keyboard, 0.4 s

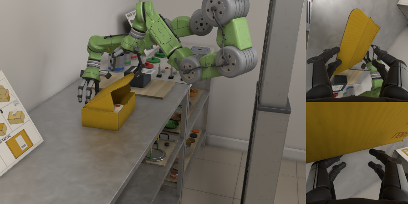R -270 670 1566, -12 86 -49, -20 -50 -84, 60, tips 19 -38 147, 18 38 147, -18 38 147, -18 -38 147. L -102 495 1494, -32 94 8, -94 -31 -14, 83, tips 18 49 147, 18 -50 146, -18 -49 147, -18 48 147. Base. Camera 720, 1 39 92, 100 -3 0

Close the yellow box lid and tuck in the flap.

R> d5 f1 s3 L> d8 f23 s2 i2 j7 x4
